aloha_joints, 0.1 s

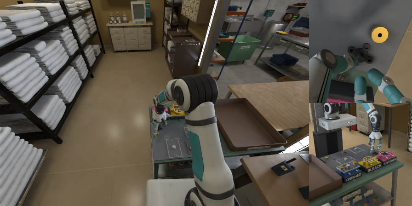R joints -15 36 104 0 40 -39, 569 138 914, 0 0 -100, 58 81 0, 22, tips 0 -20 147, 113 -37 129, 11 15 147, -11 15 146, -113 -37 129. Torso joints 723. Base. Camera 25 186 1673, 72 -2 -70, -2 -100 0
[-0.263, 0.628, 1.824, 0.002, 0.690, -0.685, 0.14, 0.000, -0.020, 0.147, 0.113, -0.037, 0.129, 0.011, 0.015, 0.147, -0.011, 0.015, 0.146, -0.113, -0.037, 0.129, 0.723, 0.000, 0.000, 0.000]

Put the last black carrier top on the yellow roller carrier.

[-0.264, 0.651, 1.823, 0.001, 0.669, -0.692, 0.14, 0.000, -0.019, 0.146, 0.112, -0.036, 0.129, 0.011, 0.015, 0.147, -0.011, 0.015, 0.146, -0.113, -0.037, 0.129, 0.723, 0.000, 0.000, 0.000]
